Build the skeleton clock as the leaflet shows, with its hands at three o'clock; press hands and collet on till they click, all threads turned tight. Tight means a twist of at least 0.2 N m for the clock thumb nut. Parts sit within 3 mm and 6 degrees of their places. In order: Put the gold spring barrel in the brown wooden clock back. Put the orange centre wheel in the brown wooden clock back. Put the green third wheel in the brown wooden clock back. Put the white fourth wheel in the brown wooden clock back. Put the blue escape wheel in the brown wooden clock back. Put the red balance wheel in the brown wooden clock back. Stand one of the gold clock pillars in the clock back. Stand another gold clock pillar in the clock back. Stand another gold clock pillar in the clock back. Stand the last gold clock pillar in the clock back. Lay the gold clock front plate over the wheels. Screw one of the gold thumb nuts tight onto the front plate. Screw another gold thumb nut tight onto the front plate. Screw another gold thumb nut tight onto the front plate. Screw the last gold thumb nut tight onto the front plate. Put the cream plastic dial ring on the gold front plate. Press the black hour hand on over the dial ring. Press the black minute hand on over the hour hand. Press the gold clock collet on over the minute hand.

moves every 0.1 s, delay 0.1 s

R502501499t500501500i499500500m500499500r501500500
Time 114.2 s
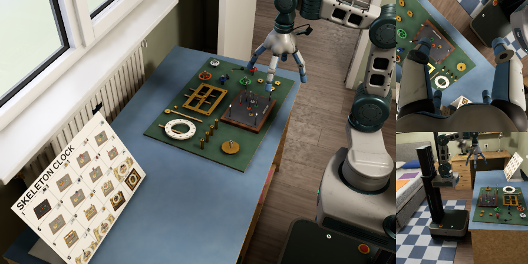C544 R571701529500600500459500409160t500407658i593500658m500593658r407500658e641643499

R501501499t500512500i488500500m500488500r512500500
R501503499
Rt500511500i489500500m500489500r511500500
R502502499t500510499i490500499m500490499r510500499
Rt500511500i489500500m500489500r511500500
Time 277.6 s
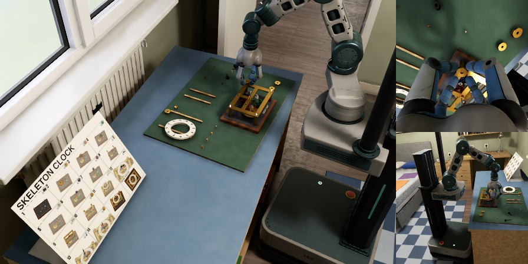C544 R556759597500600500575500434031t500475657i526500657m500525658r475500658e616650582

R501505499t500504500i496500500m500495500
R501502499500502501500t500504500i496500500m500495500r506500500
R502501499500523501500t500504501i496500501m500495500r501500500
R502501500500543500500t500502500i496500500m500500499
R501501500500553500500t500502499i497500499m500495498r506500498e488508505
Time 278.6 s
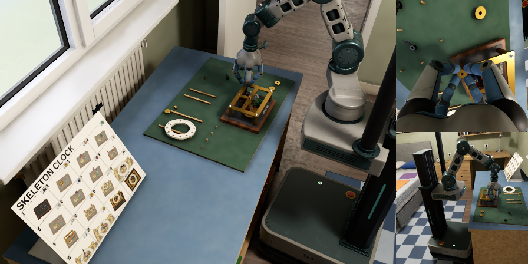C544 R556761597500600500486500401018t500482656i519500657m500519657r482500658e616651582

R501500499500555500500
R501500499500555499500e488506504
R501500499500555500500
R502500499500555500500
R501500499500555500500
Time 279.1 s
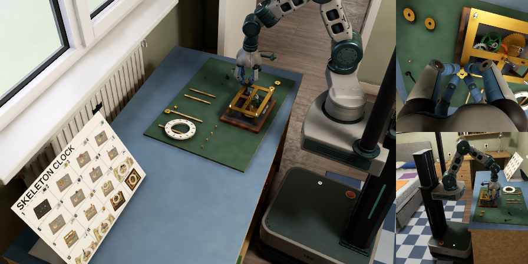C544 R556761597500600500408500460018t500482656i519500657m500518657r482500658e615651582

R501500499500555500500
R501500499500555500500
R501500499500555500500
R501500499500555500500e487508505
R501500499500555500500
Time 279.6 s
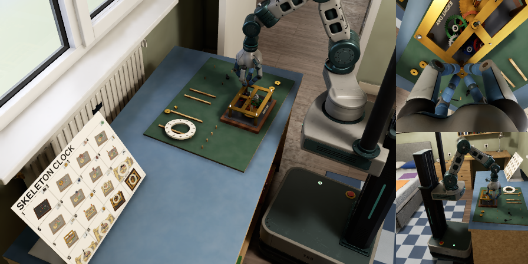C544 R556761597500600500417500556018t500482656i519500657m500518657r482500658e615650582

R501500499500555500500
R501500499500555500500
R501500500500555501500
R501500499500555501500i481500489m499481489
R501500495499556500500m499487493
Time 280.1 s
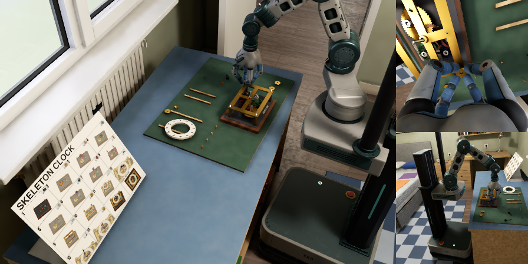C544 R556761598500600500502500600018t500477658i519500657m500514656r481500658e614649582

R500500496500556500500m499487492r521500488e488505503
R500500497500556500500e488507504
R500500498500556500500
R499500498500556501500i480499489m499485492r521499488
R499500499501552501500i480498489m499484492r520498489
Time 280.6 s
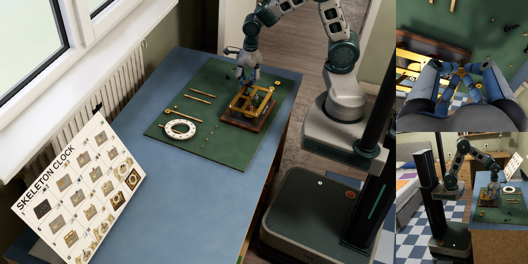C544 R557761597501600499586500552019t500478658i520500657m500516656r483500657e614649582

R499500501501534500500i478498488r519498490
R501500501500514500500t500514493i478498488m499482491r520498489
Ri479498488m499481490r520498488
Ri479498488r521498488
R501500501t500510495i484498492m500486493r516498492
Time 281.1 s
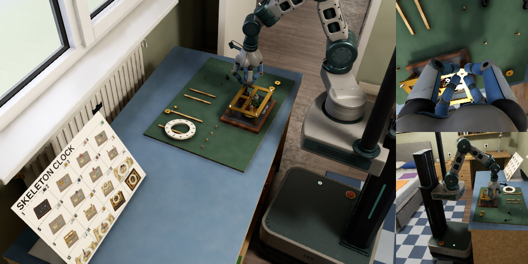C544 R556761597500600499600500504018t500481657i520500657m500518657r483500657e614649582

R501496501501499500500t500503499i495499498m500495498r506499498
R501492501501495500500t500499500i501500500m500501500r499500500
R501493500500476500500t500497500i503500500m500503500r497500500
R501496500500456500500t500495500i506500500m500505500r496500499
R501500500500445500500t500494500i506500500m500509500r492500499
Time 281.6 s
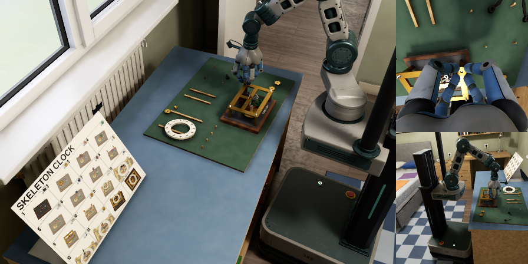C544 R556759597500600500596500528021t500479657i521500657m500519657r481500658e615648582

R502501499500443500500i505500501m500507500r493500500
R502501499500443500500
R501500499500443500500t500499501r498500500e489510505
R501500499500444500500i501500500
R502500499500444500500
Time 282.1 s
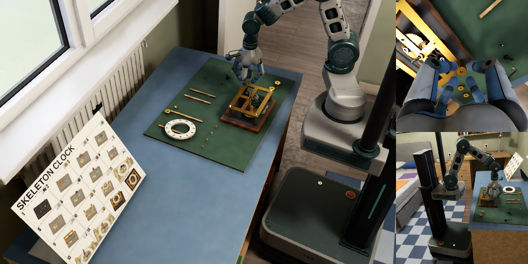C544 R556759597501600500525500597034t500474657i526500658m500527657r473500658e615649582

R501501499500443501500
R501500499499447500500
R502496499500467500500
R501492499500486500500
R502488500500492500500
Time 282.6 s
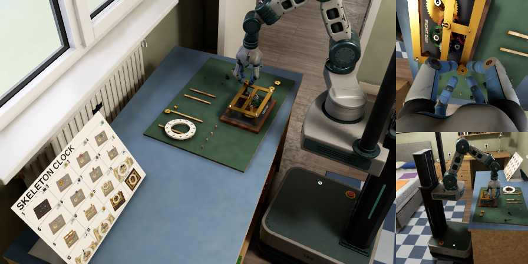C544 R556757597500600500446500584035t500473658i527500657m500527657r473500657e616649582

R504487502500490500500
R509490505500486500500
R515495508500483500500
R518502510500481500500
R518507510500481500500
